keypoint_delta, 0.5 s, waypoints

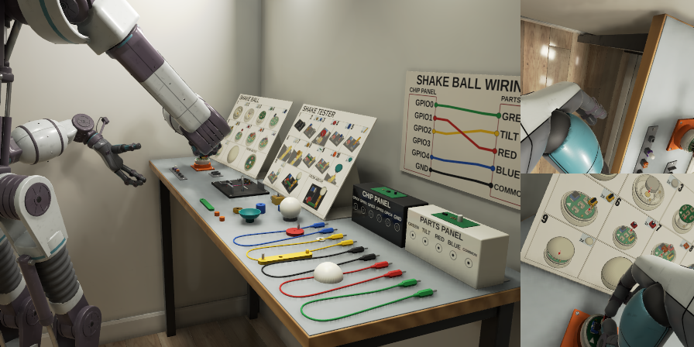R -206 380 1859, 2 100 0, 97 -2 25, 0, tips 24 44 133, 27 69 135, 9 55 79. L -451 392 1791, 94 10 -33, 2 -97 -26, 119, tips 22 14 152, 30 -130 154, 6 -130 154. Base. Camera 424, 0 23 97, 100 0 0

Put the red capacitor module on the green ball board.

R502498499490500500498501504t501504498i501496498m500500500 L500500500
